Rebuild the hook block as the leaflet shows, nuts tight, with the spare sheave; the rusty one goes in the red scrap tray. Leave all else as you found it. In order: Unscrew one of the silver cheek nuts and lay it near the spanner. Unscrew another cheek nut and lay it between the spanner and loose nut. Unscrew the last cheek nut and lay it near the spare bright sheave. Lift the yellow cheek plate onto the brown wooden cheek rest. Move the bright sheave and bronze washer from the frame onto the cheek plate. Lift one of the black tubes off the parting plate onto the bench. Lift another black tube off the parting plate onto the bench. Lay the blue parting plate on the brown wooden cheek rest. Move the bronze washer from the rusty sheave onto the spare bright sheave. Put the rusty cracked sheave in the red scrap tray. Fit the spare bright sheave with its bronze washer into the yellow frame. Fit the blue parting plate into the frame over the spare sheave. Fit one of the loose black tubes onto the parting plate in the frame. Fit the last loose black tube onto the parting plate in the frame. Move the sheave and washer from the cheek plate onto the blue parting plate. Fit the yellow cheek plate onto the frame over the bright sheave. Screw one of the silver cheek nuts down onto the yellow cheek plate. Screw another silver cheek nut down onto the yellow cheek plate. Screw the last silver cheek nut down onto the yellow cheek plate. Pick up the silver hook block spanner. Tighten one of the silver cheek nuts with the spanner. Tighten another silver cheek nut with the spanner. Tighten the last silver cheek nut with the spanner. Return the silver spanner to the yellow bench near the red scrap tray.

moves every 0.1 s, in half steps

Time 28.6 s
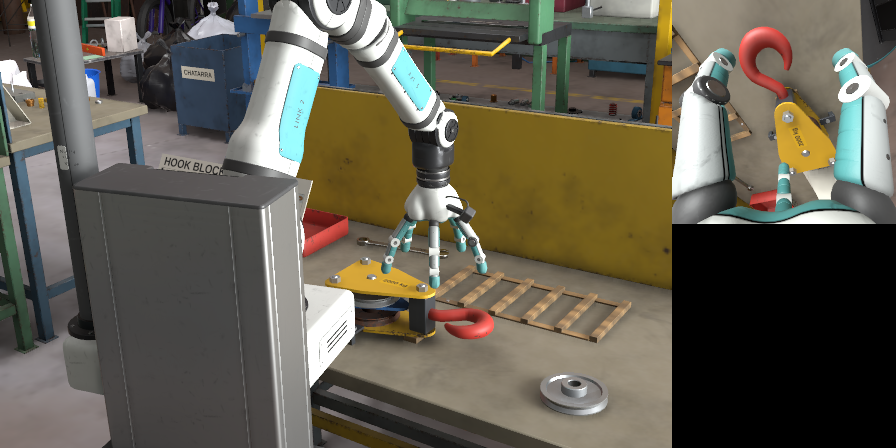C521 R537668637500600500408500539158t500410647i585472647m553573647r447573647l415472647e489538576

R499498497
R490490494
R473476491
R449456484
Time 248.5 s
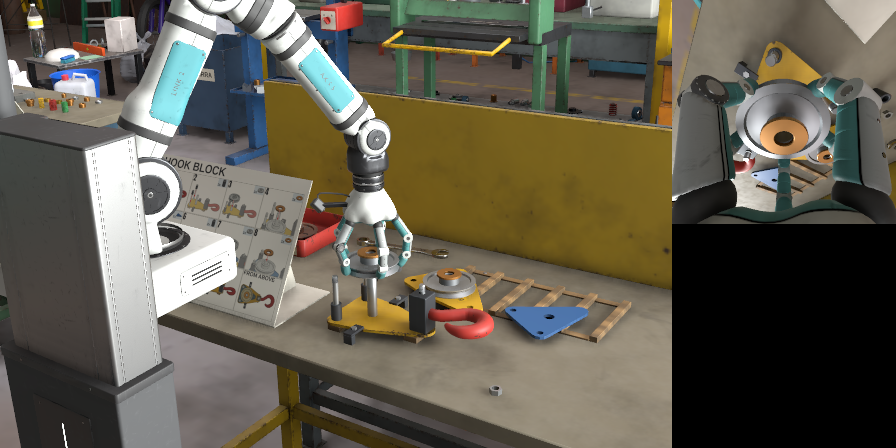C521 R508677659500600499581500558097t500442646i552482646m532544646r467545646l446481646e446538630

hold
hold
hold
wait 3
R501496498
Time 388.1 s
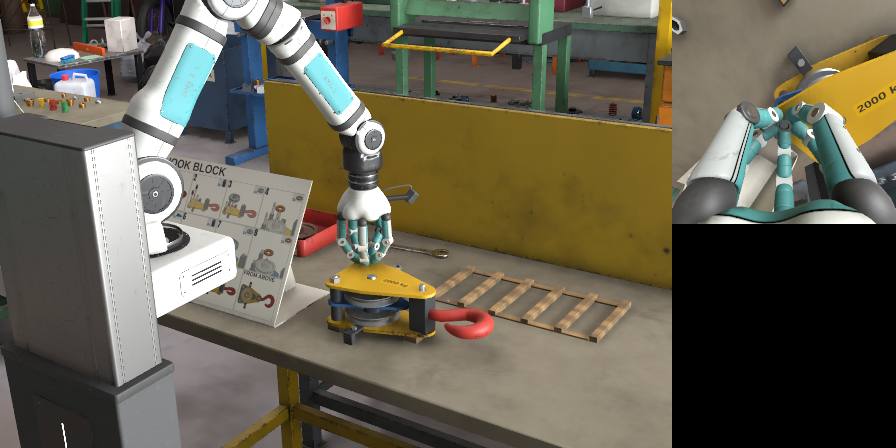C521 R506681676499600500431500428015t500484646i516494646m510512646r492512646l485496646e450542639

hold
Rt500508496i488504493r506492495l509501495
Ri487504493m494488493r506491495l510501495
Rt500504498i494502497m497494497r503496498l505501498
R498494499501498498500t500499500i500500501m500500501r500500499l499500500
R500494500501492498500i501500500m500501500r500501500
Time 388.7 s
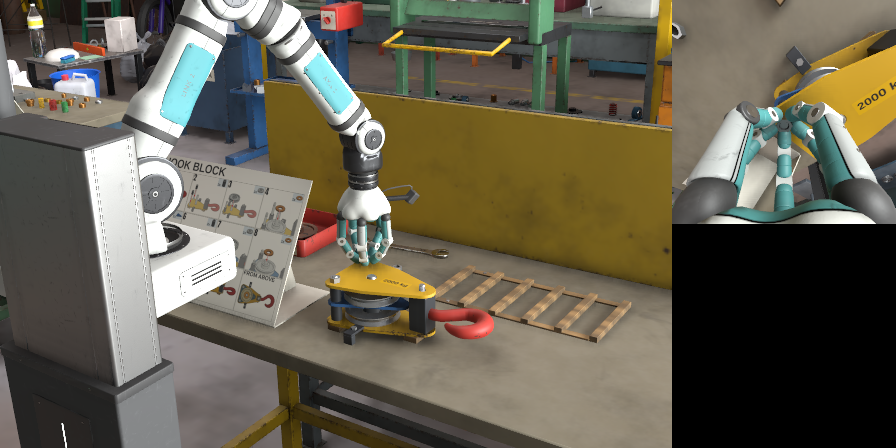C521 R506681676500600500430500428017t500483646i517494647m510513647r491513646l485495646e449542639

R501494498500484500500t500499500m501500500r500501500
R499494497500460500500i500500499m501500499r500501500l499500500
R499496497500424500500t500498500i501499500m501500499r499501500l498499500
R498498499500402500500t500495500i505498500m503504499r497504499l495498500
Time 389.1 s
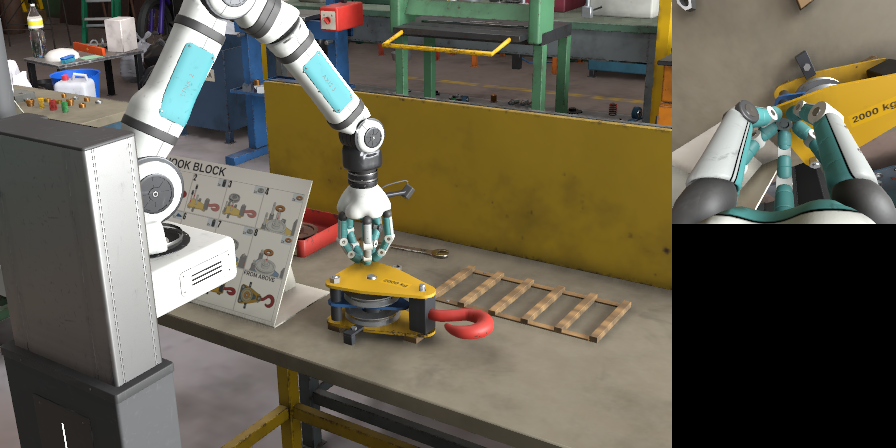C521 R506680676500600500456500410021t500482646i517494646m512515647r490515647l483495646e449542638

R498498499500396500500t500492500i507498500m505507499r494508499l492497500
R499498497500394500500i507498500m504506500
R499500497500394500500r497504501l495498501
R499500497502394501500
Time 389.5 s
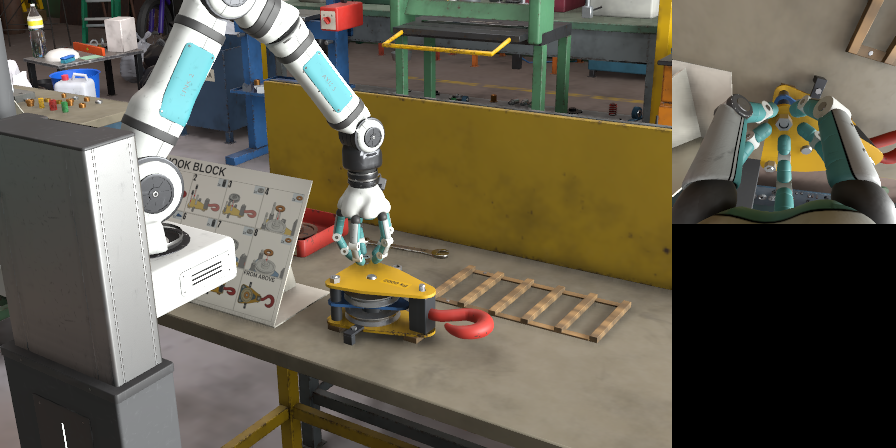C521 R506680676500600500532500405036t500474646i524492646m516520646r485522646l476492646e449542639

R499498497502394501500
R499498497500396500500t500499500
R498498499500396500500
R498500499500394500500
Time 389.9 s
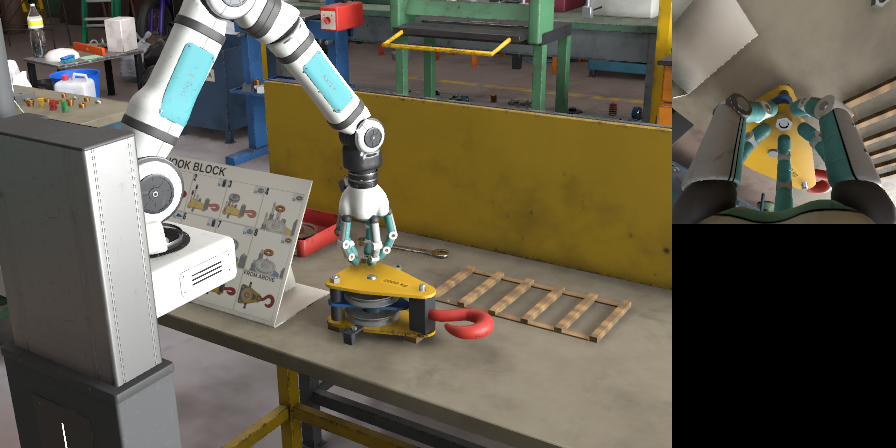C521 R506680676500600500590500456037t500474646i525492647m516521646r485522647l475492647e449542638

R499500497500394500500
R499498497500394500500
R500498500500394500500
R500498500500396500500
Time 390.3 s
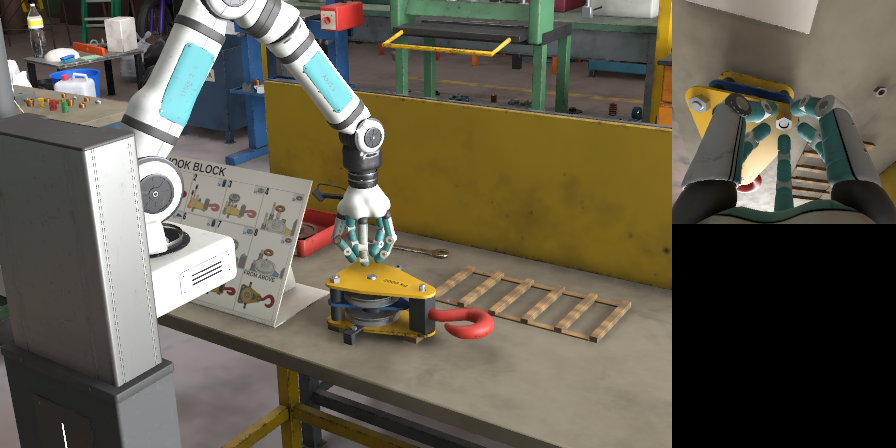C521 R506680676500600500595500533037t500473646i525492647m516521646r485522647l475492647e449542639

R499500497500396500500
R499498497502394501500
R499498497502394501500
R498498499500394500500
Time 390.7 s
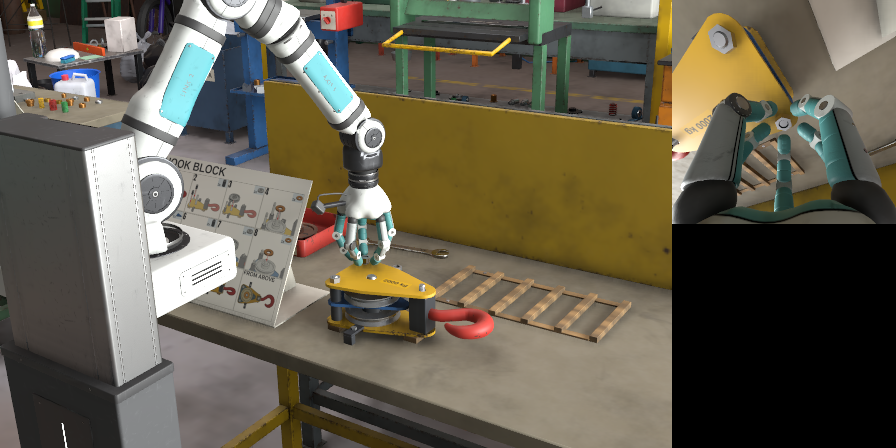C521 R506680676499600500544500590037t500473646i525492647m516521646r485522647l475492647e449542638

R498500499500394500500
R498500499500394500500
R499498497501396498500
R499498497501396498500
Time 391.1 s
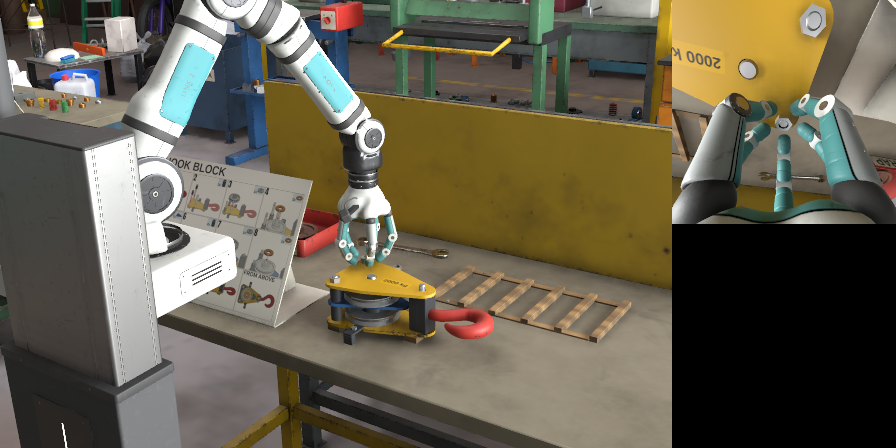C521 R506680676500600500468500595037t500473646i525492647m516521646r485522647l475492647e449542638

R501498498500394500500
R501498498500394500500
R498498499500394500500
R497498498500394500500
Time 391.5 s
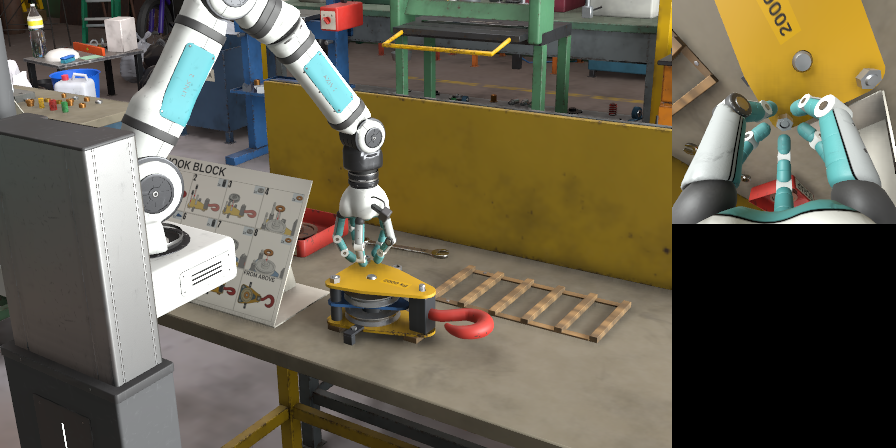C521 R506680676500600500410500544037t500473646i525492647m516521646r485522647l475492647e449542639

R498500499500396500500
R501500498500396500500
R501498498502408501500
R499498497502446501500
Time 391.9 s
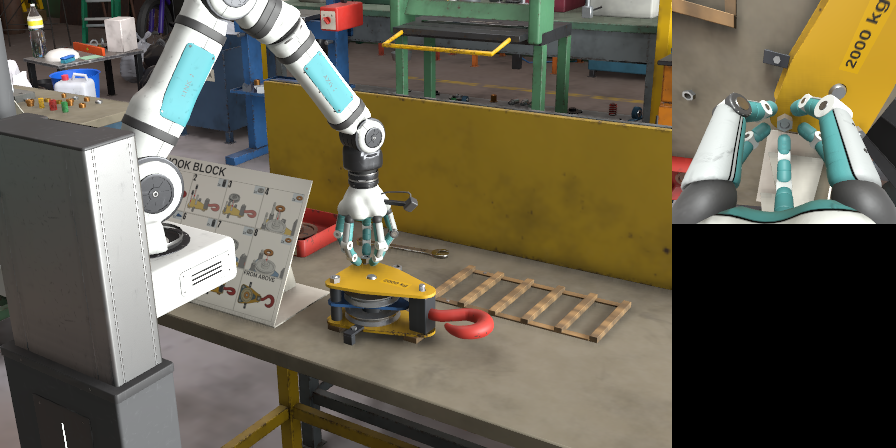C521 R506680677499600500404499471037t500473646i525492647m516521646r485522647l475492647e449542639

hold
hold
R498500499r500499500
R498502499501504498500t500503500i496501500m497497500r502496500l504501500
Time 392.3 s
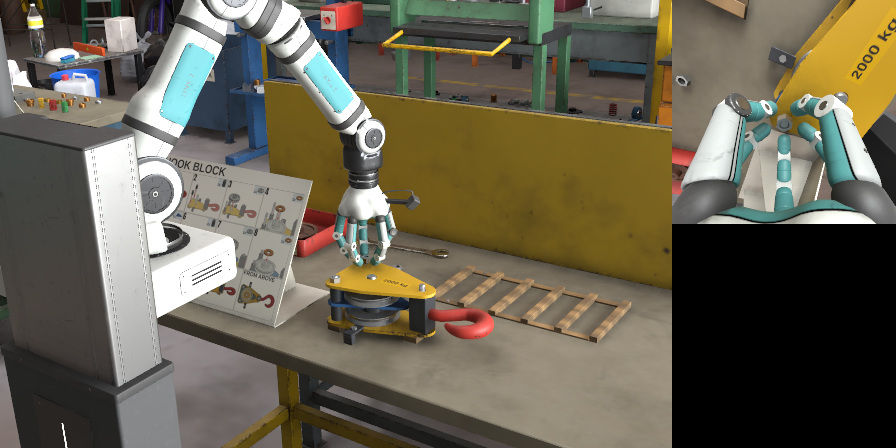C521 R506680676499600500407499464037t500473646i525492647m516521646r485522647l475492647e449542639

R499502497500512500500t500507500i493503500m495495500r504494500l507502500
R499500497500522500500t500510500i490503500m496495500r503496500l505502500
R501500498500554500500t500504500i495502500m497496500r503496500l505502500
R498498499500586500500t500504500i495502500m497496500r503496500l505502500
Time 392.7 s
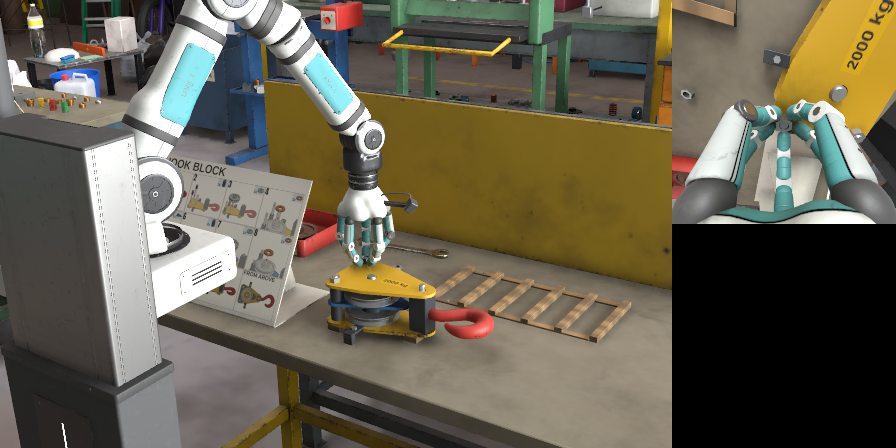C521 R506681676500600500403500477024t500481646i518494647m512517647r488517647l480494647e450542639

R498498499500602500500t500502499i495502498m497496498r504495498l505502498
R498498499500606500500t500507496i489504494m494491494r507491494l510503494
R499500497500606500500t500511494i484506489m491487490r509487490l515505490
R498498499500606500500t500511494i483507489m491487491r509488491l515504491
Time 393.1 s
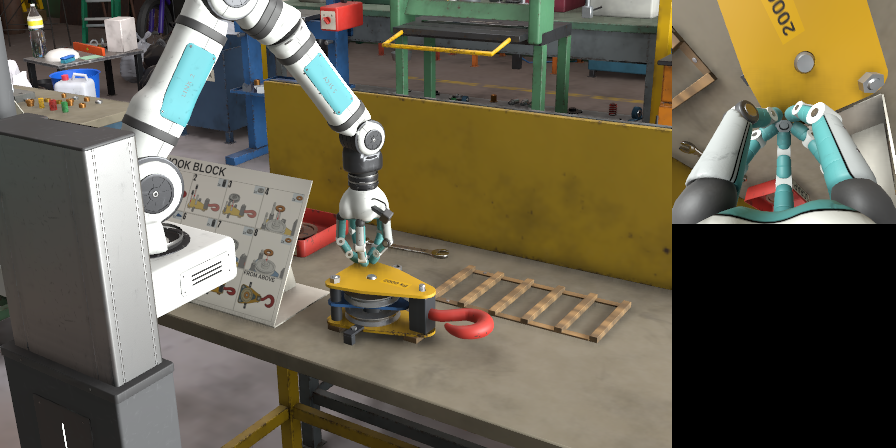C521 R506681676500600500418500558015t500484645i516494646m509513645r491512645l485496645e450542639

R498496499500606500500m492488492
R498496499500606500500
R498496499500606500500i483506490
R498496499500606500500
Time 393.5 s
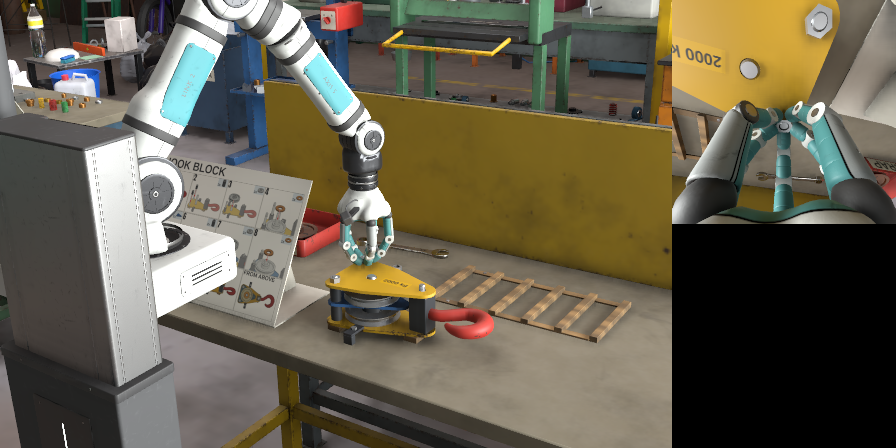C521 R506681676500600500483500599015t500484645i516495646m508513645r491512645l486496645e450542639

R498496499500606500500
R498496499500606500500
R498496499500604500500
R498496499500604500500
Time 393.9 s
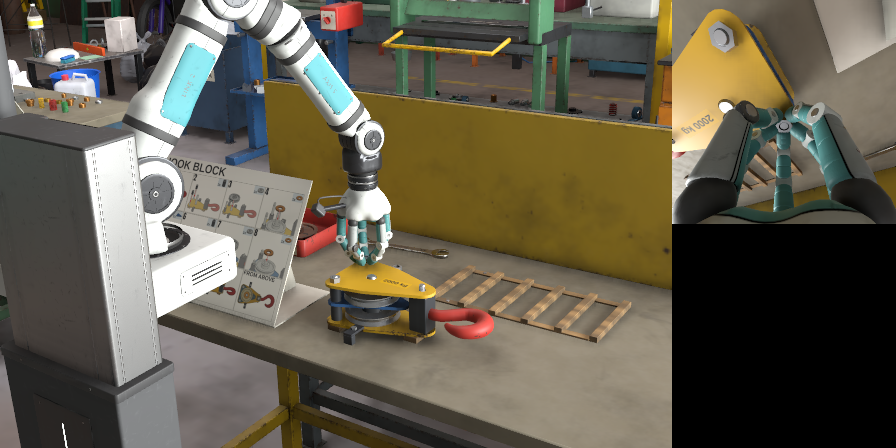C521 R506681676500600500558500582015t500484645i516495646m508513645r491512645l486496645e450542639

R498496499500606500500
R500496500500606500500
R500496500502606501500m494487492
R498496499500606500500
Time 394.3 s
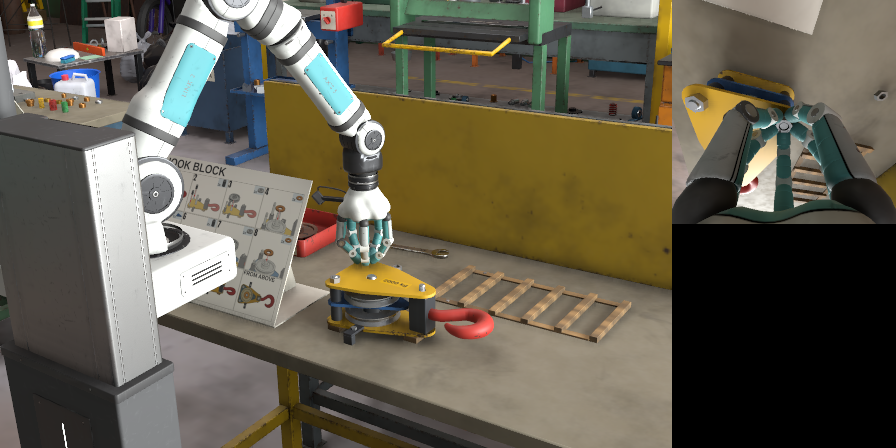C521 R506681676499600500599501517015t500484645i515495646m508513645r491512645l486496645e450543639

R498496499500606500500
R500496500501606498500
R500496500501606498500
R500496500500606500500
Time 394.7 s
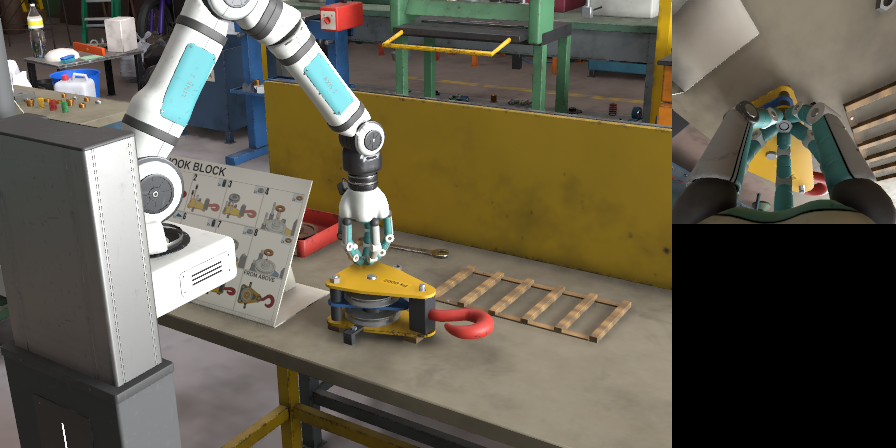C521 R506681676500600500581500442015t500484645i515494646m509513645r491512645l486496645e450542639

R500496500500606500500
R500496500500606500500
R500496500500606500500l514502492
R500498500500606500500
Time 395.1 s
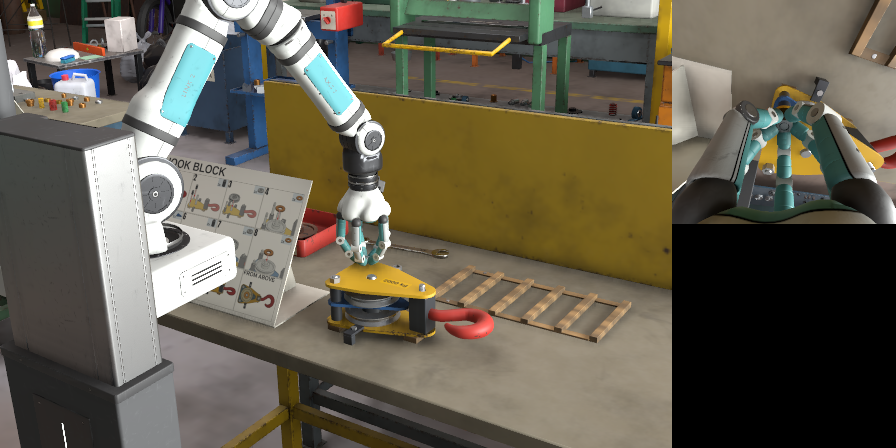C521 R506681676499600500516500401015t500484645i515494646m509513645r491512645l486496645e450543639

R501498498500604500500
R499498497500604500500
R498498499500606500500
R498498499500580500500
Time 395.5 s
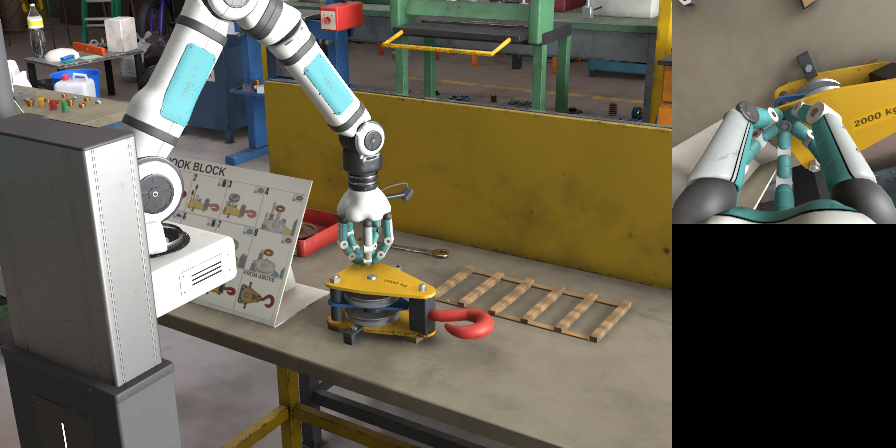C521 R506681676500600500442500418015t500484645i515494646m509513645r491512645l486496645e450542639

R499498497500536500500
Rt500508495i487507491m496489494r506491494l511501494
Rt500507496i488507492m497491495r505493495l509500495
R499498497500500500500t500508495i487507491m496489494r506491494l511501494
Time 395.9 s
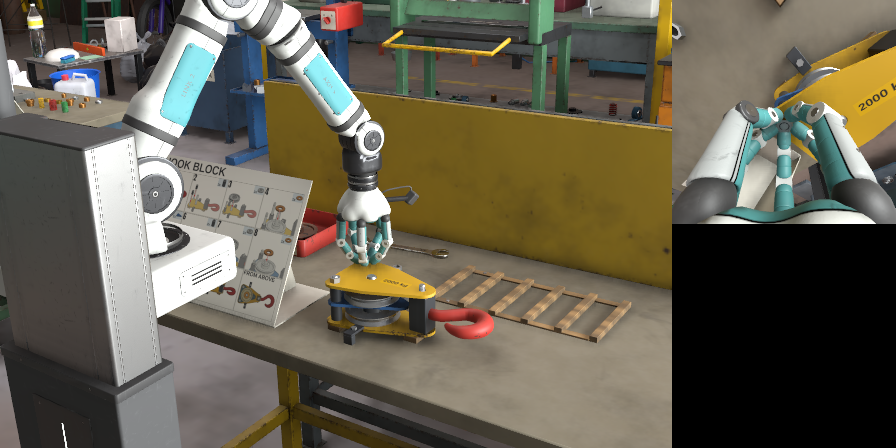C521 R506681676500600500430500429015t500484645i515494646m509513645r491512645l486495645e450542639

Rt500510495i485507491m494488493r508490493l513502493
R500496500t500506497i491505495m497493496r504494496l507501496
R500494500500498500500t500502499i497501499m499498499r501498499l502500499
R501492498500496500500t500499500i500499500m501500500r500501500l499500500
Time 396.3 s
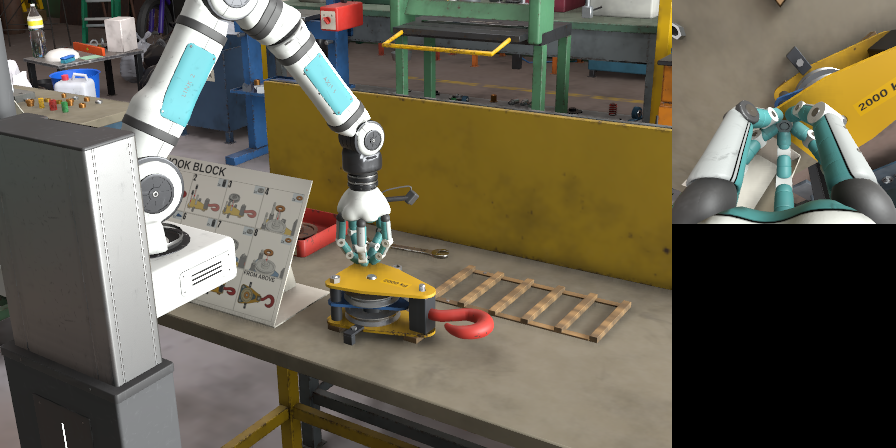C521 R506681676500600500430500428016t500484645i516495646m509513645r491512645l485495645e450542639

R499490497500490500500i500499500r500501500
R499490497500476500500t500499500i500500499m501500500r500501500l499500500
R499494497500442500500i501500499m500500499r500500499
R500498500502410501500t500497500i503499500m502503500r498502500l497499500
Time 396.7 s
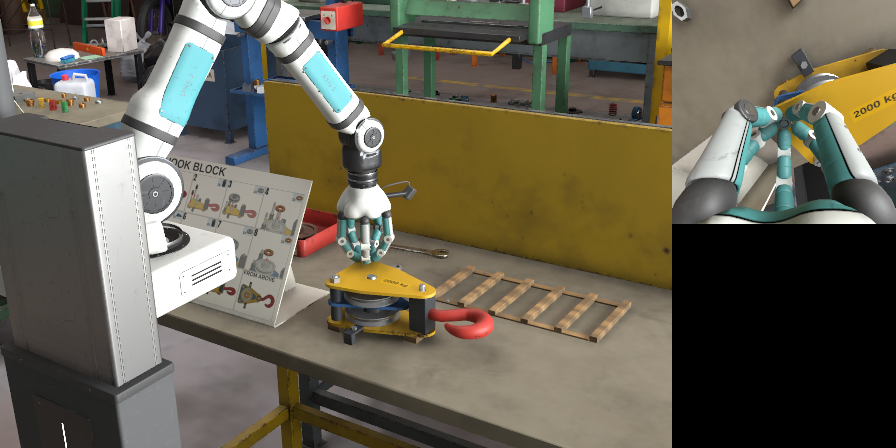C521 R506680676500600500441500419019t500483645i517494646m510514646r490514645l484495645e449542638

R500500500502396501500t500493500i507498500m504506500r495506500l493497500
R499500497500396500500t500493501i507498501m504506501r495508501l492497501
R498498496500396500500t500494501m503505501
R498498499500394500500m502503501r498503501l496499501
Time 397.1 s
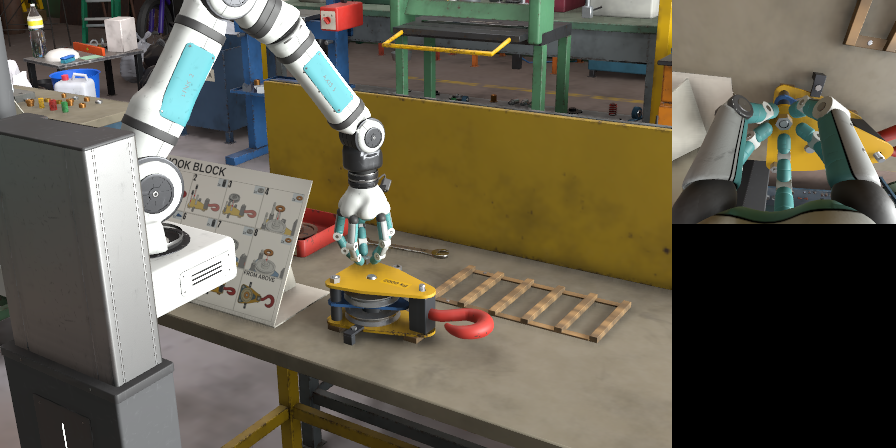C521 R506680676500600500522500403034t500475646i523492646m514520646r485521646l477492646e449542638

R499498497500394500500
R499500497500394500500i501500500
R499500497502394501500
R498498499502394501500
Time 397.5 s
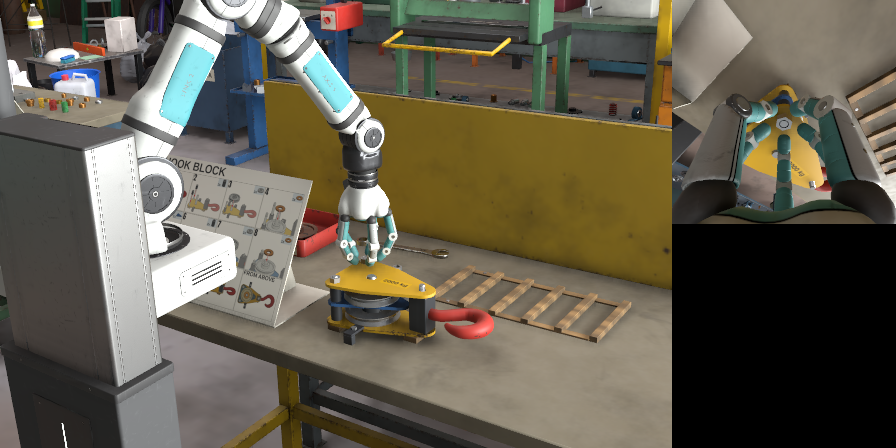C521 R506680676500600500585500447036t500474646i525492646m515521646r484521646l475492646e449542638

R500498500500396500500
R499498497500394500500
R499500497500394500500
R499498497500396500500
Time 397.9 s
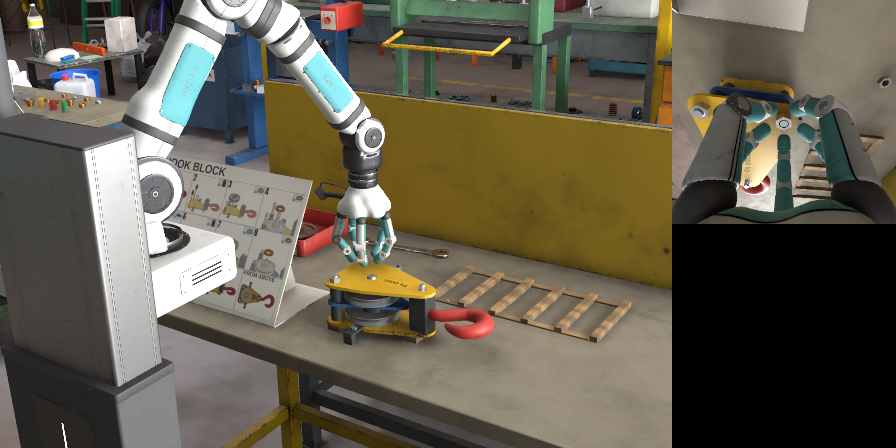C521 R506680676500600500597500523036t500474646i525492646m515521646r484521646l475492646e449542638

R498498499500394500500
R500498500500394500500
R498500499502394501500
R499500497502394501500
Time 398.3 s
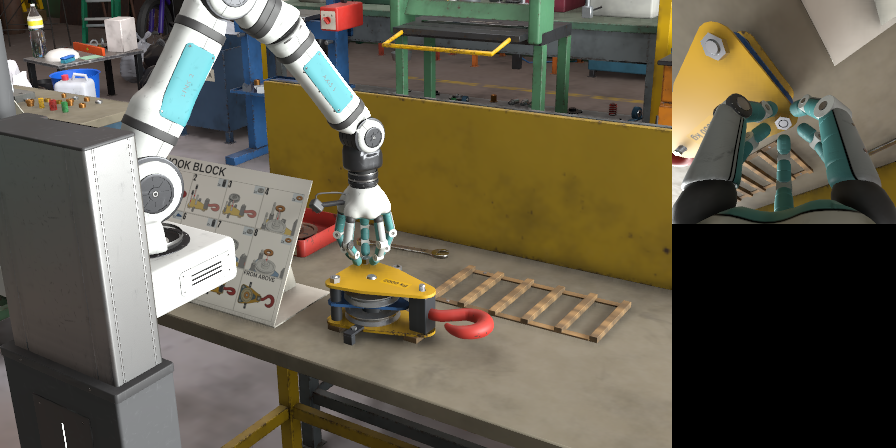C521 R506680677499600500552500585036t500474646i525492646m515521646r484521646l475492646e449542639

R499498497500396500500
R499498497501396498500
R498498499501394498500
R499498497500394500500
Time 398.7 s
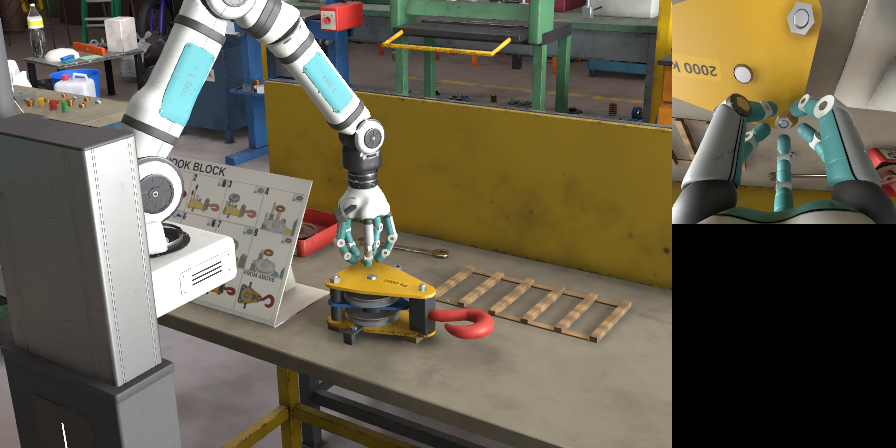C521 R506680676500600500477500597036t500474646i525492646m515521646r484521646l475492646e449542638

R500498500500394500500
R500500500500394500500
R499500497500394500500
R499498497500396500500
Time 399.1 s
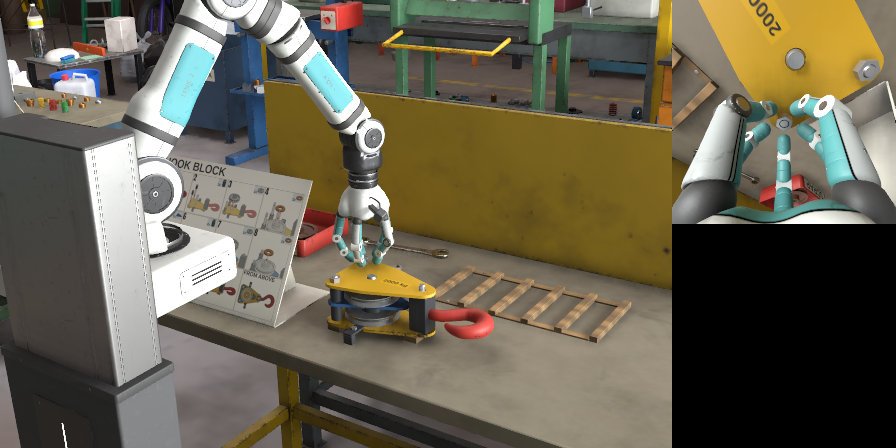C521 R506680676500600500415500552036t500474646i525492646m515521646r484521646l475492646e449542639

R499498497500396500500
R498498499500394500500
R498498499502396501500
R499498497502426501500
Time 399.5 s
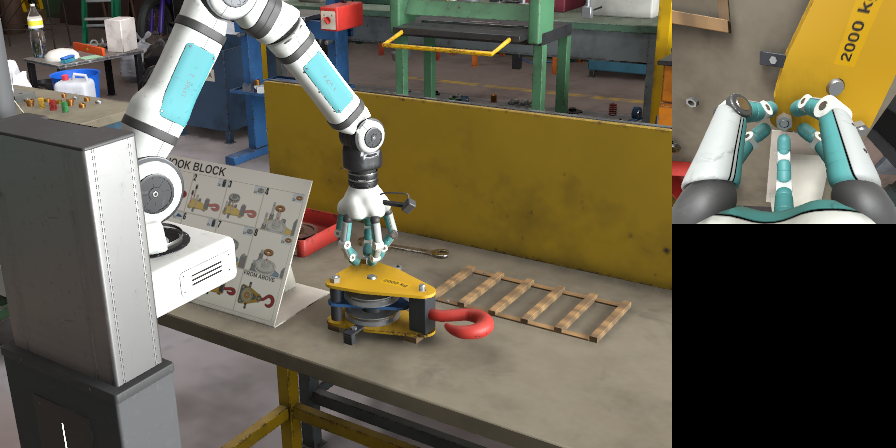C521 R506680676500600499401499486036t500474646i525492646m515521646r484521646l475492646e449542639

R499498497501468498500
hold
R498498499500500500500
hold
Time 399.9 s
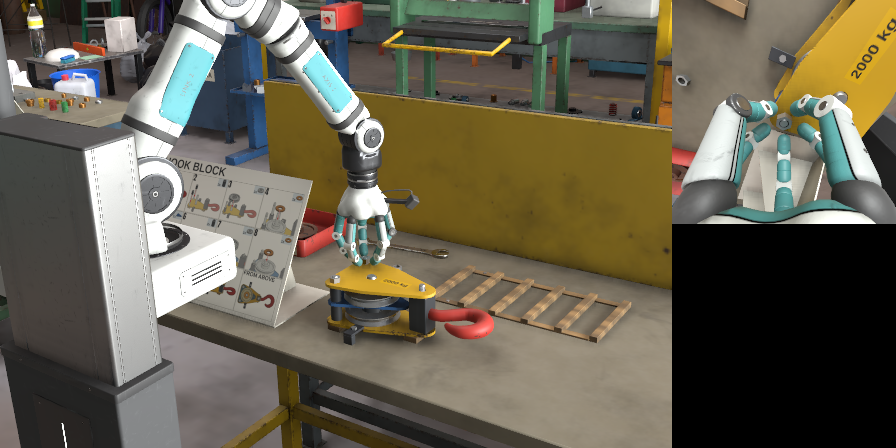C521 R506680676500600500407500463036t500474646i525492646m515521646r484521646l475492646e449542638

R501500498
R501500498500502500500t500504500i496502500m498497500r502497500l503501500
R499502497500504500500t500507500i493503500m496494500r504494500l506502500
R498504499500508500500t500507500i496502500r506492500l509503500
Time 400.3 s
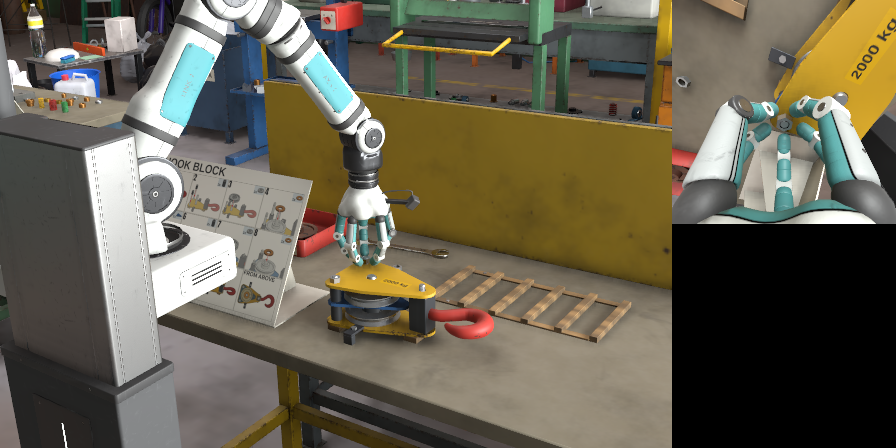C521 R506680676500600500406500465031t500477647i522493647m514519647r486519646l477493646e449542639

R498504499500516500500i495502500r503496500l504501500
R498500499500544500500t500504500i495501500m497496500r503496500l505501500
R499498497500578500500t500502499i495501498m498496498r502497498l503501498
R499500497500600500500t500507496i490503494m493491494r507491494l510504494
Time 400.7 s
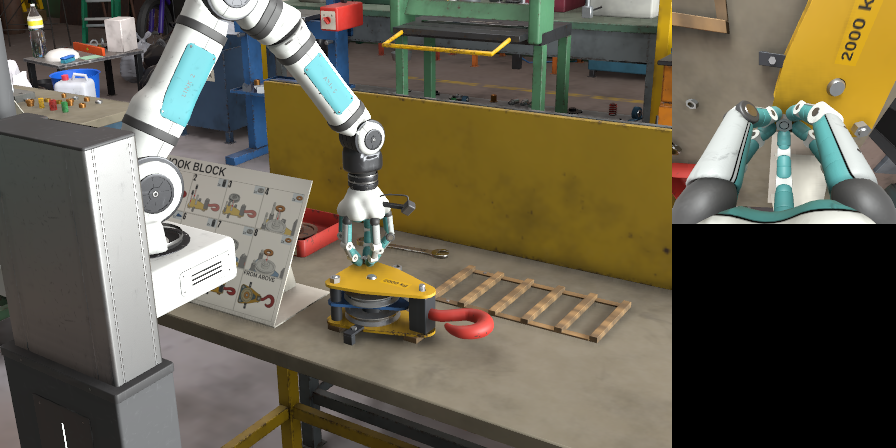C521 R506681676499600500400499497019t500483646i517494647m511514647r490514647l484494646e450542639

R501500498500606500500t500511494i484506490m490486490r510486490l516505491
R500498500500606500500t500511494m489486490l516505491
R498496499500604500500l514504492
R498496499500604500500
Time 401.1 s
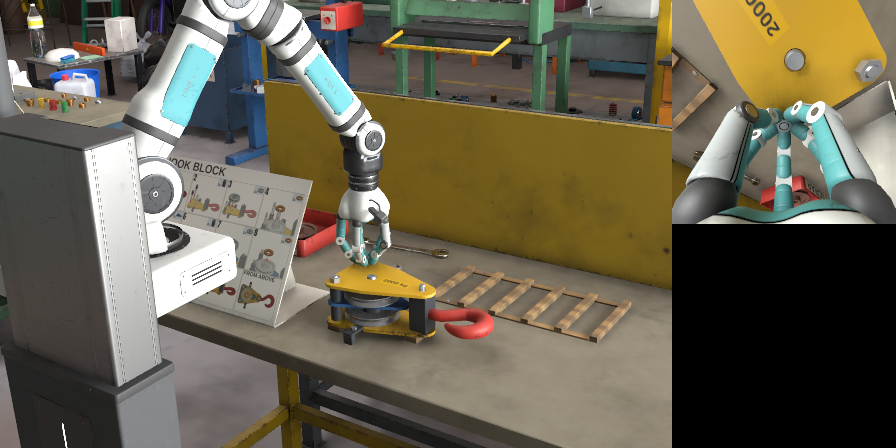C521 R506681676499600500427499568015t500485645i515494645m510513645r491512645l486495645e450543639

R499496497500606500500i486507491
R499496497498606499500
R498496499498606499500
R498496499500606500500
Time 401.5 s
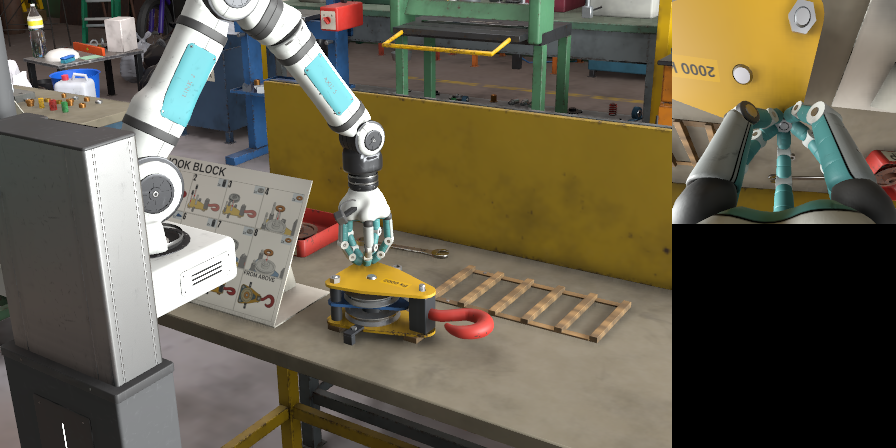C521 R506681676500600500497500600015t500485645i515494645m510513645r491512645l486495645e450543639

R498496499500606500500
R498496499500606500500
R498496499500606500500
R498496499500606500500
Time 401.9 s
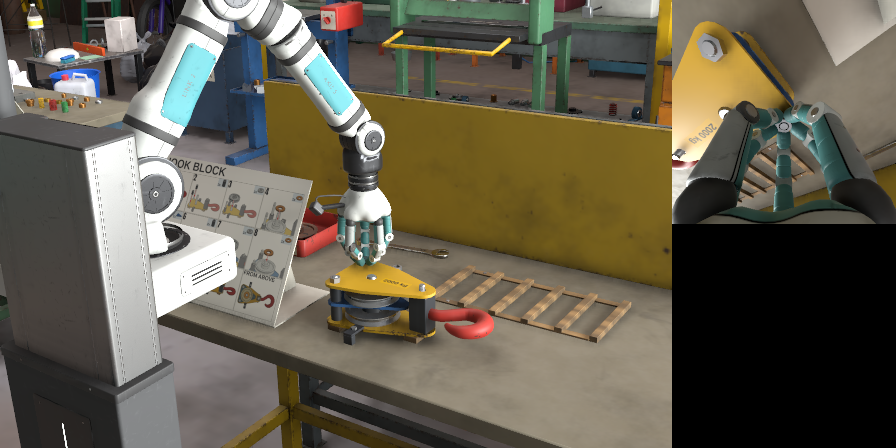C521 R506681676500600500569500573015t500485645i515494645m510513645r491512645l486495645e450543639

R498496499500606500500i486508492m490487491l514504492
R498496499500606500500
R498496499500606500500
R498496499500604500500
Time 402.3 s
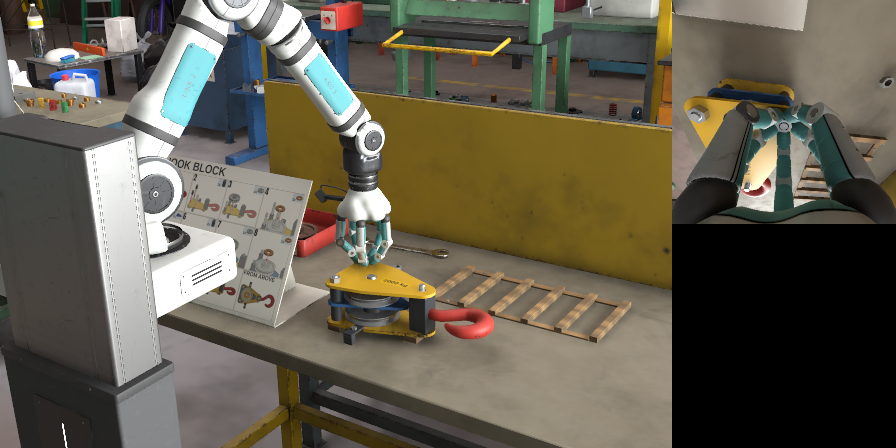C521 R506681676500600500600500503015t500485645i514494645m510513645r491512645l486495645e450543639

R498496499500604500500
R498496499500606500500
R498496499500606500500
R498496499500606500500i487509491r510488491l515503491
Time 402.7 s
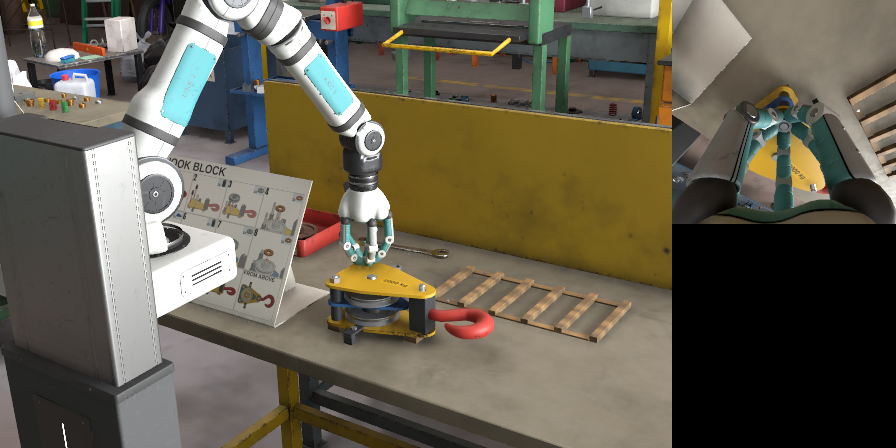C521 R506681676500600500573500432015t500485645i514494645m510513645r491512645l486496645e450543639

R498496499500606500500
R498496499500606500500
R498496499500606500500
R498496499500606500500
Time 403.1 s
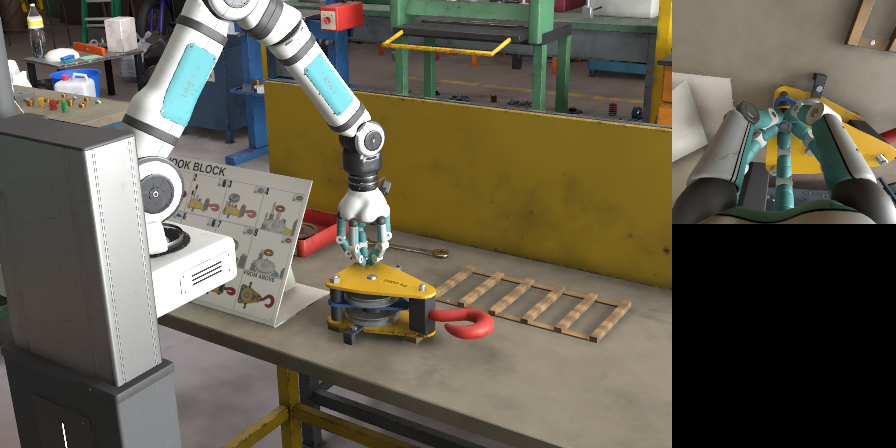C521 R506681676500600500503500400015t500485645i514494645m510513645r491512645l486495645e450542639

R498496499500606500500
R498496499500606500500
R498496499500590500500
R498496499500550500500
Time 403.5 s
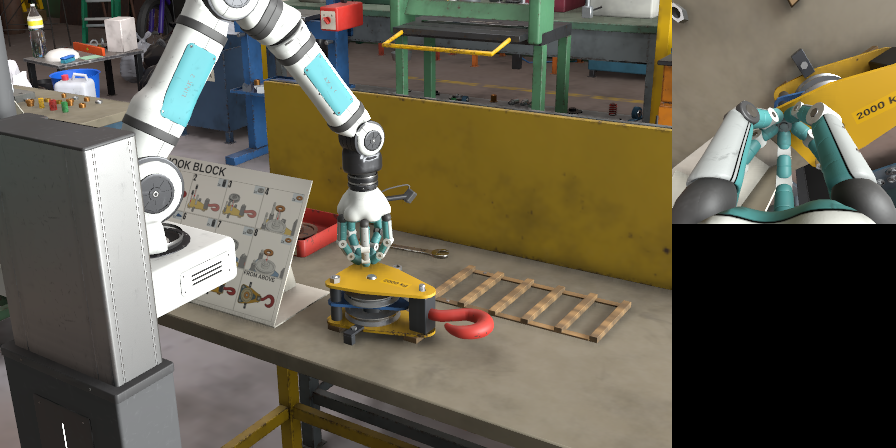C521 R506681676500600500435500424015t500485645i514494645m510513645r491512645l486495645e450542639

hold
hold
R500494500502498501500t500508495i488507492m490489492r509489492l513503492
R500490500502496501500t500503498i495504497m496495497r504495497l506501497
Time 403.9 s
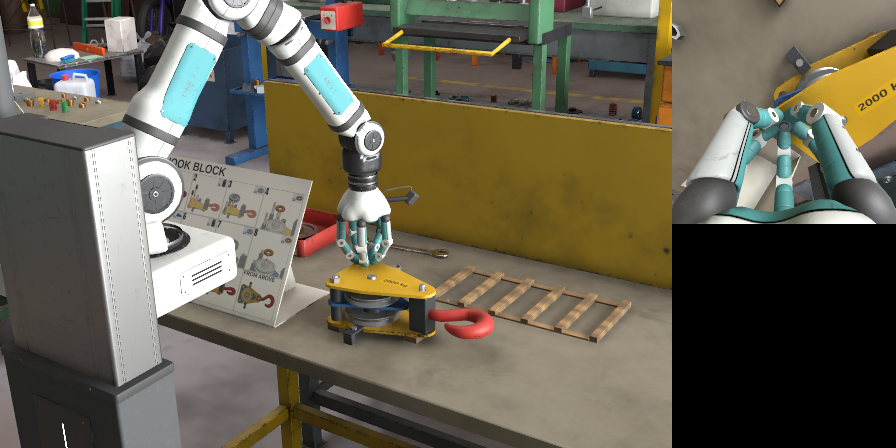C521 R506681676500600500430500428015t500485645i514494645m510513645r491513645l486495645e450543639

R498488499500490500500t500499500i500499500m501500500r500501500l499500500
R498488499500478500500
R499490497500446500500t500499500i500500499m500500499r500501499l499500500
R499496497500414500500t500499500i501500499m500500499r499501499l499500500
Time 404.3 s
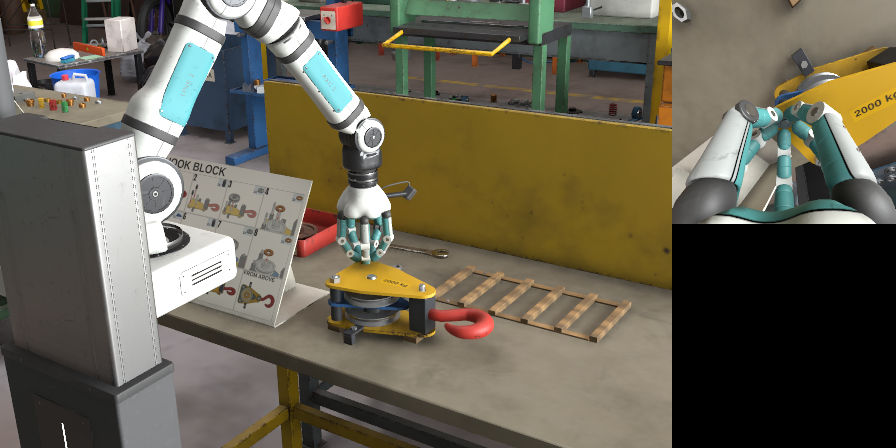C521 R506680677500600500440500420018t500484645i515493646m511514646r490514646l485495645e449542638

R501500498502398501500t500497500i503500500m501502500r498502500l497499500
R498500499502394501500t500493501i507498501m504505501r496505501l493498501
R499500497500394500500t500492501i508498501m504506501r495506501l492497501
R499498497500394500500i507499501m503506501r496506501l493498501
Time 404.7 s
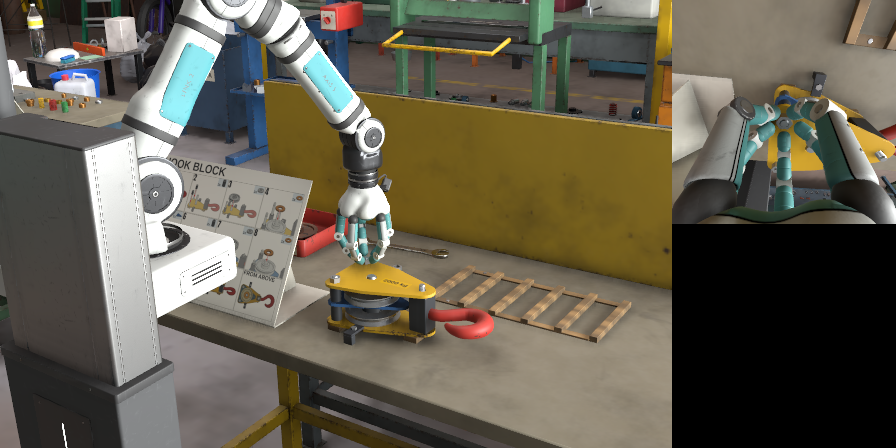C521 R506680676500600500521500402028t500477646i520492646m514517646r487517646l480493646e449542639

R499498497500394500500t500497501
R498500499500394500500t500498500
R498500499502394501500t500499500
R499498497502396501500t500499500i501500500l499499500
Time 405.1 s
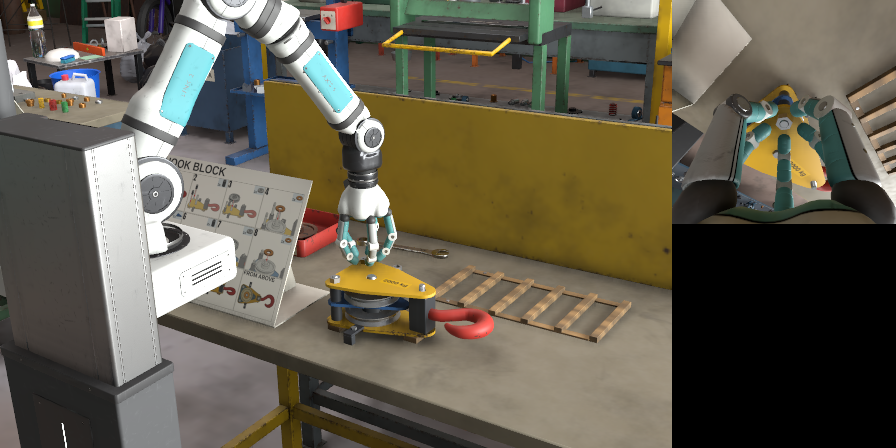C521 R506680677500600500584500446036t500474646i524492646m515521647r485521646l476492646e449542639

R499498497500396500500
R499498497500394500500
R500498500500394500500
R500498500500394500500
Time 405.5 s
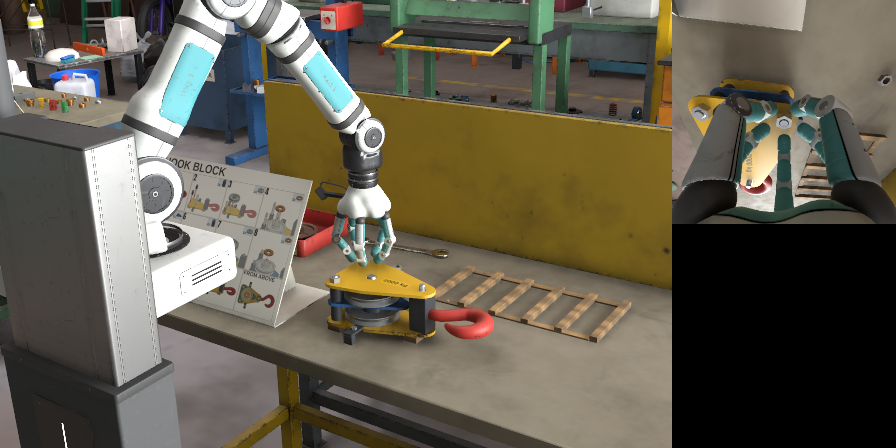C521 R506680676500600500598500521036t500474646i525492646m515521647r485521646l475492646e449542638

R498500499500394500500
R499500497502394501500
R499498497502396501500
R499498497500396500500
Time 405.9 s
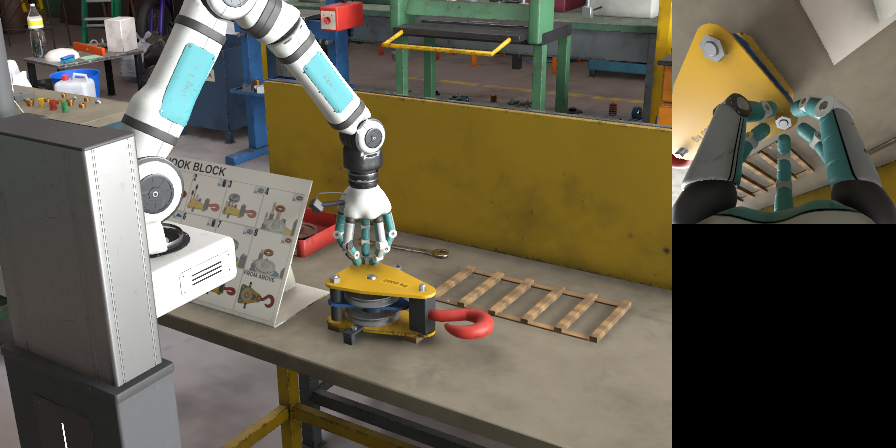C521 R506680676499600500554500584036t500474646i525492646m515521647r485521646l475491646e449542638

R499498497501394498500
R498500499500394500500
R498498499500394500500
R500498500500394500500
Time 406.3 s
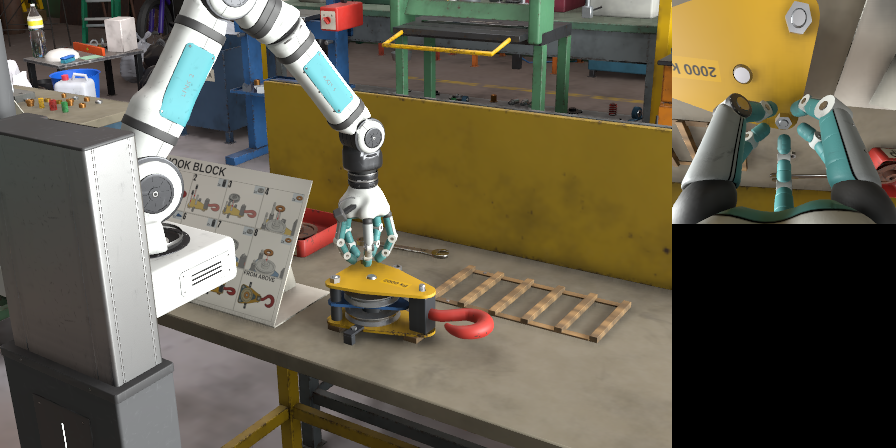C521 R506680676500600500479500598036t500474646i525492646m515521647r485521646l475491646e449542639

R499498497500396500500
R499500497500396500500
R499500497500394500500
R498498499503394499500
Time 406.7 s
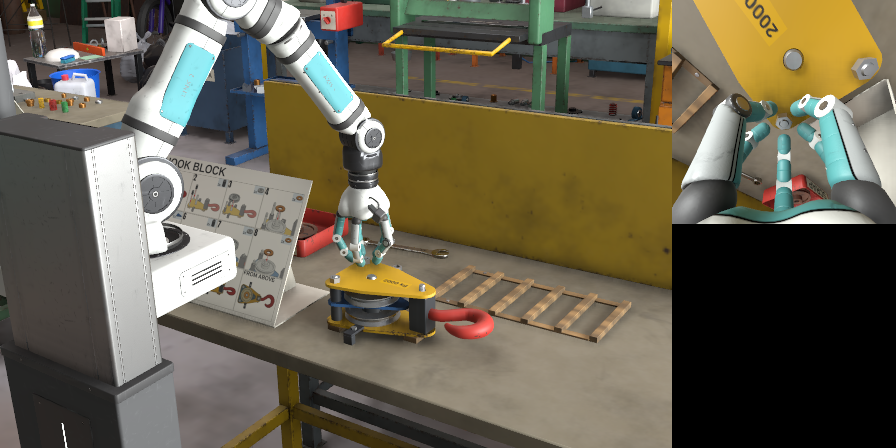C521 R506680676500600499416500554036t500474646i525492646m515521647r485521646l475491646e449542639

R498498499503394499500
R499498497500394500500
R501498498500396500500
R500498500500422500500
